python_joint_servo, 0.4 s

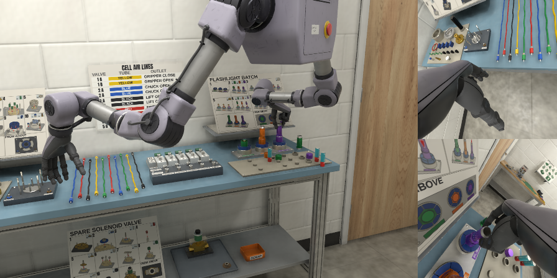R joints -10 31 99 0 -108 121, 291 -544 988, 0 0 -100, -51 -86 0, 11, tips 15 27 124, 22 63 126, 5 45 63, -12 43 56, -28 40 51. L joints 17 27 85 26 -87 3, 492 451 1021, -37 -5 -93, -93 -7 37, 96, tips 15 12 123, 26 -105 124, 5 -106 125, -16 -106 122, -40 -102 103. Torso joints 662. Base. Camera -441 945 1402, 60 -75 -28, -79 -61 -3
right.servo_j([-0.174, 0.548, 1.726, -0.004, -1.892, 2.107])
right.gripper.move(0.011)
right.move_thumb(0.015, 0.027, 0.124)
right.move_index(0.022, 0.063, 0.126)
right.move_middle(0.005, 0.045, 0.063)
right.move_ring(-0.012, 0.043, 0.056)
right.move_little(-0.028, 0.040, 0.051)
left.servo_j([0.305, 0.468, 1.476, 0.462, -1.523, 0.045])
left.gripper.move(0.096)
left.move_thumb(0.015, 0.012, 0.123)
left.move_index(0.026, -0.105, 0.124)
left.move_middle(0.005, -0.106, 0.125)
left.move_ring(-0.016, -0.106, 0.122)
left.move_little(-0.040, -0.102, 0.103)
torso.move(0.662)
base.move(0.000, 0.000, 0.000)

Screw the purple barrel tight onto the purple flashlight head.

right.servo_j([-0.193, 0.548, 1.737, -0.015, -1.858, 2.068])
right.gripper.move(0.013)
right.move_thumb(0.014, 0.026, 0.124)
right.move_index(0.022, 0.064, 0.126)
right.move_little(-0.027, 0.040, 0.051)
